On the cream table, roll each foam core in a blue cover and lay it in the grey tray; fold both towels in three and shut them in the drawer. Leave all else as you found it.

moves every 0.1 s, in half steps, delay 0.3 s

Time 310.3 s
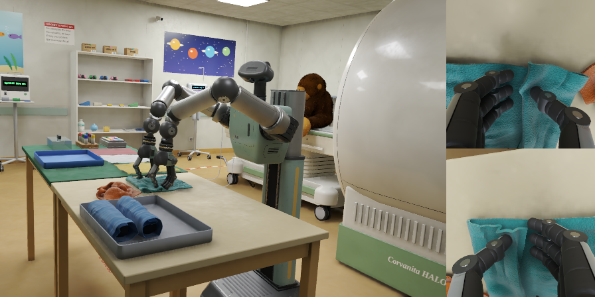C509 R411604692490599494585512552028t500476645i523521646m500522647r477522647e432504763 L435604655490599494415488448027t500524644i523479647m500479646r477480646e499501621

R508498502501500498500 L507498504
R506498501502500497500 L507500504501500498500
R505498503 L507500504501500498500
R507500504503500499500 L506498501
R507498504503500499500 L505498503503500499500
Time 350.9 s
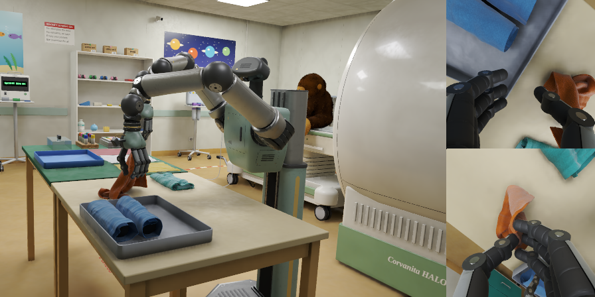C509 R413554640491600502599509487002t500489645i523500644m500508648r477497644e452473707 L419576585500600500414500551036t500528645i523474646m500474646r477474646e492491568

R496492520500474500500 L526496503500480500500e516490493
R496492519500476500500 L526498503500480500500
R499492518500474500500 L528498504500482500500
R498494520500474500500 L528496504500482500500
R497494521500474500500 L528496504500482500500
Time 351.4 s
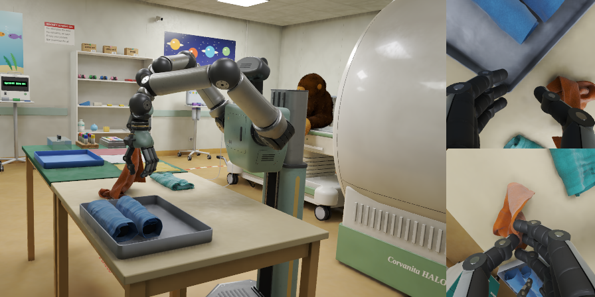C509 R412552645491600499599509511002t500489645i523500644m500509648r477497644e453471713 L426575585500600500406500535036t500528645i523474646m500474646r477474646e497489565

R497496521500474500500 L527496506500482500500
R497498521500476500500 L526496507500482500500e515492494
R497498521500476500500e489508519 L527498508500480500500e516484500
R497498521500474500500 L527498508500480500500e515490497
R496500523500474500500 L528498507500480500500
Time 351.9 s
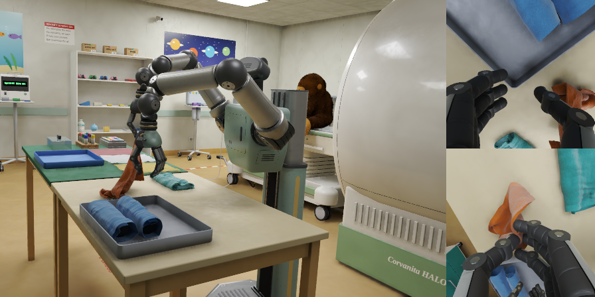C509 R411551650492600497593509535002t500490645i523500644m500509649r477497644e454470719 L433575586500600500402500519036t500528645i523474646m500474646r477474646e502489560

R496500523500474500500 L528500507500480500500
R497500521500474500500e492506518 L527500508501482498500
R497500521500476500500e486512522 L527498508501482498500
R496502523500476500500e488510521 L529498509500480500500
R495502525499474502500 L529498509498480499500
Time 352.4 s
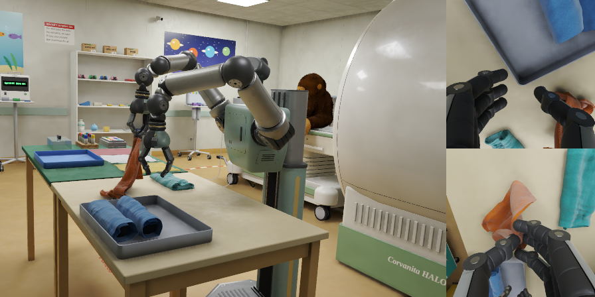C509 R410551655493600495582509557002t500490645i523500644m500510649r477497644e453470725 L440575588499600500400499500036t500528645i523474646m500474646r477474646e507487557

R497502526501474503500 L529496509498482499500
R496504528502474501500e494510519 L531498510500482500500
R497504526500474500500e486516522 L531498510500480500500e518494496
R496506523500476500500e488514521 L526498510500482500500e519482504
R498504515500486500500 L517498507500490500500e510486506
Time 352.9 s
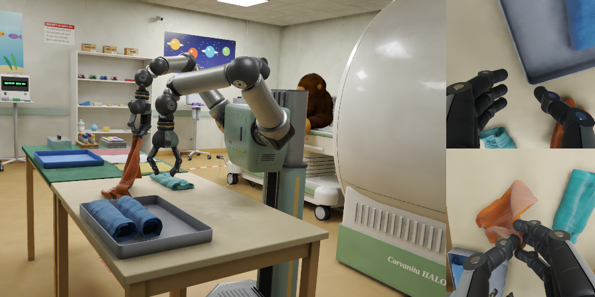C509 R409552662494600494566509575001t500491645i523500644m500510649r477496644e451471732 L448575590500600500402500482036t500528645i523474646m500474646r477474646e511488554

hold
hold
hold
hold
hold
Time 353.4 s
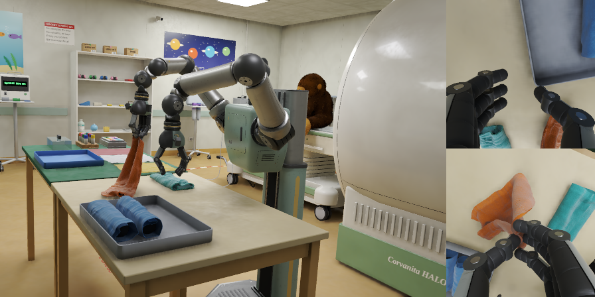C509 R408554665495600493555509583001t500491644i523500644m500510649r477496644e450474736 L452575591500600500404500472036t500528645i523474646m500474646r477474646e515485554

hold
hold
hold
hold
hold
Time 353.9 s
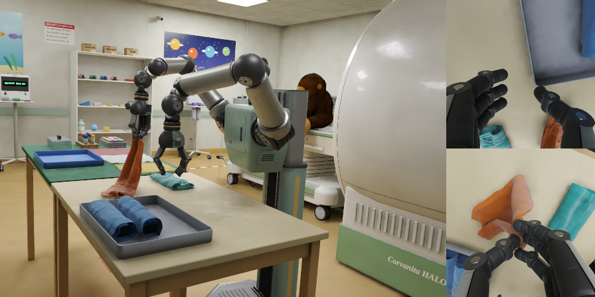C509 R408554665495600493555509583001t500491644i523500644m500510649r477496644e450474736 L452575591500600500404500472036t500528645i523474646m500474646r477474646e515485554

hold
hold
hold
hold
hold
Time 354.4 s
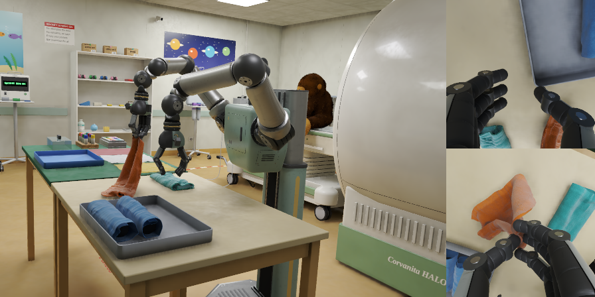C509 R408554665495600493555509583001t500491644i523500644m500510649r477496644e450474736 L452575591500600500404500472036t500528645i523474646m500474646r477474646e515485554

R501510489500508500500 L504498500500496500500
R500520475501518498500 L505498498500494500500
R501526469501522498500 L507500495500496500500
R503526470501522498500 L508500493500496500500
R507524472501520498500 L509498496500494500500
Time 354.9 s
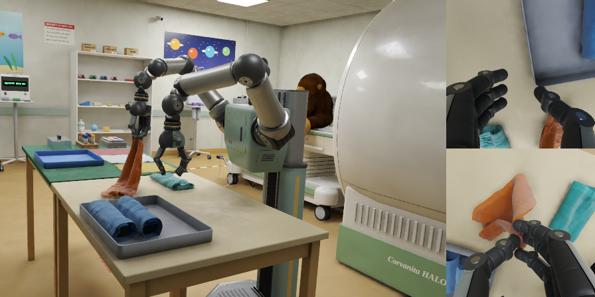C509 R408555664495600493559509581001t500491644i523500644m500510649r477496644e449474735 L452575591500600500405500470036t500528645i523474646m500474646r477474646e515485554

R508524473501520498500 L508498498500494500500
R508524473500522500500 L508498498500496500500
R510524474500522500500 L509498496500496500500
R512526475501522498500 L509498496500494500500
R514524476501524498500 L509500496500494500500
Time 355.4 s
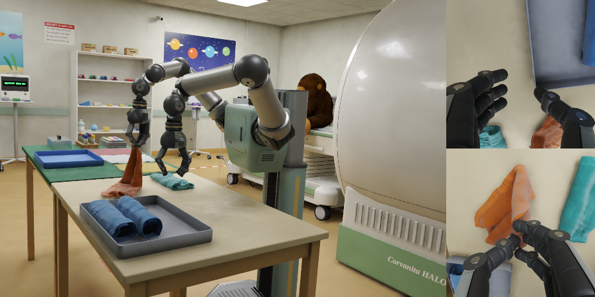C509 R409563655496600496574506567001t500491644i523499644m500510649r477496644e444478727 L454575589500600500406500466036t500528645i523474646m500474646r477474646e517486552

R515524477501524498500 L510500494500496500500
R517526477501526498500 L510500494500496500500
R519526478499526497500 L509500496500496500500
R521524479499524497500 L511500497500496500500
R522524480501524498500 L512500495500496500500
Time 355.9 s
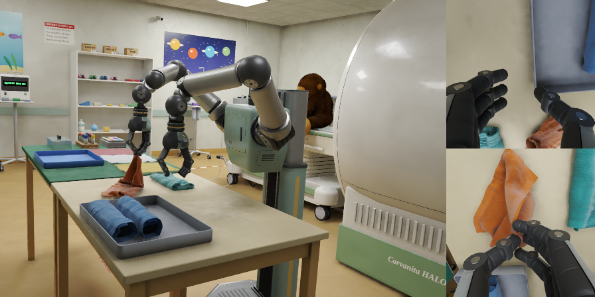C509 R412570648496600498587504549001t500491644i523499644m500510649r477496644e441482719 L456575588500600500408500462036t500528645i523474646m500474646r477474646e519487551

R523524479502526497500 L510500494500496500500
R523524479500526496500 L512502495500496500500
R522522480499524497500e495514476 L512502495500496500500
R524522481501526498500 L512500495497496501500
R526522482501526498500 L512500495497496501500
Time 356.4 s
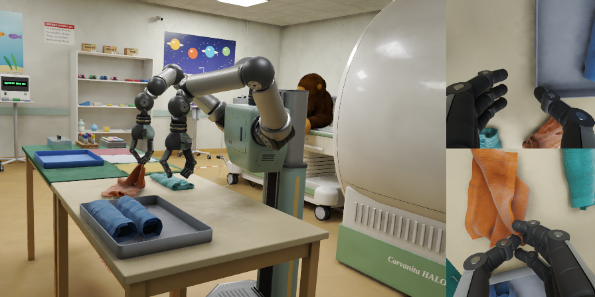C509 R417577642499600500596501527001t500491644i523498644m500510649r477496644e438487713 L459576586500600501409500458036t500528645i523474646m500474646r477474646e522488549

R524522481498526499500 L512500495500496500500
R523520483500526500500 L515500494500496500500
R528522483500526500500 L516500493500496500500
R530522483500526500500 L516500493500494500500
R529520484500526500500 L517500494
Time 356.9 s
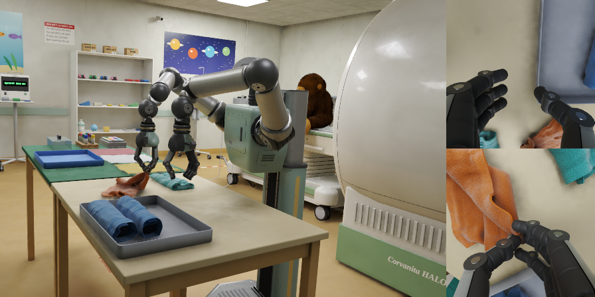C509 R423583636500600500600500502001t500492644i523498644m500510649r477496644e436491707 L462576584500600500411500454036t500528645i523474646m500474646r477474646e524489547

R529520484498524499500 L517500494500496500500
R531520485498524499500 L516500495500496500500
R532518488500526500500 L516500495500496500500
R530516487500526500500 L519500495500496500500
R533516486500526500500 L519502495498496499500
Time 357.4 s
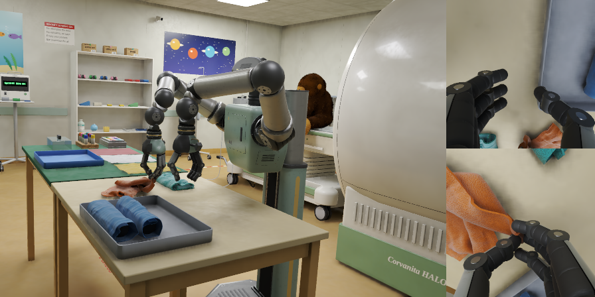C509 R431590631500600500598500478001t500492644i523498643m500510649r477496644e434496702 L466577581500600500413500451036t500528645i523474646m500474646r477474646e529491544

R533516486500522500500 L518502496e511498497
R532514488500520500500 L518500496500498500500
R533514491500520500500 L520500497
R535514490498520499500 L522500498
R535512490498518499500e504508481 L522500498
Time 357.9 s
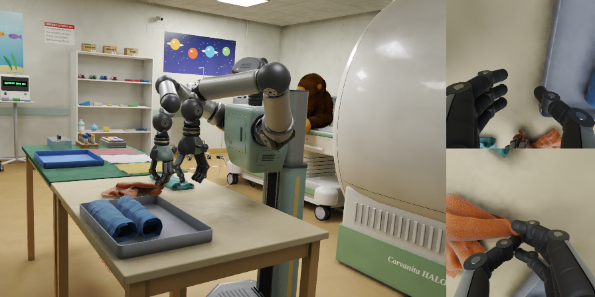C509 R439594626500600500590500457001t500492644i523497643m500510649r477496644e433500697 L470578579500600500415500448036t500528645i523474646m500474646r477474646e533492542

R537514491500518500500e513496477 L522502498
R539512492499520502500e515490477 L522502498
R536510493500518500500e512496479 L521500500
R523504497500512500500 L512498502
L505500503
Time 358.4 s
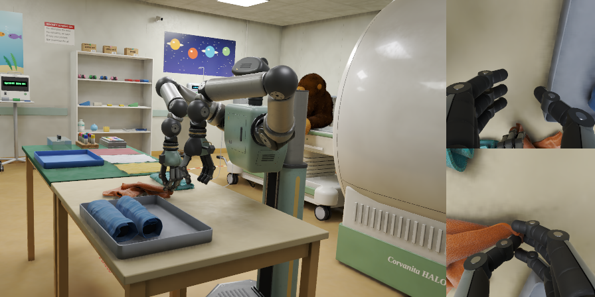C509 R448599623500600500580500441000t500492644i523497643m500510649r477496644e435502691 L476578578500600500415500448036t500528645i523474646m500474646r477474646e538494540

hold
hold
hold
hold
R499498502
